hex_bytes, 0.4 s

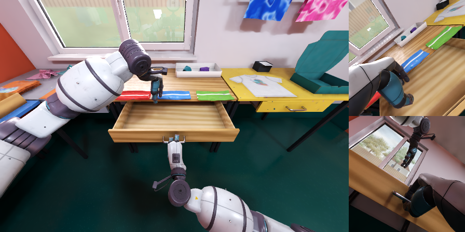R -4 542 384, 0 52 85, 0 -85 52, 0, tips 22 52 151, 30 65 153, 6 63 152. L -91 338 525, -1 100 -1, -17 -1 -99, 40, tips 22 -28 153, 30 -88 155, 6 -88 154. Base. Head 0 42. Camera 1220, 0 67 74, 100 0 0

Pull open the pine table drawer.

7FB7BF7947F280D7F4FFF800800800800800800800800800800800800800800800AA1800800800800800800800800800800800800800800
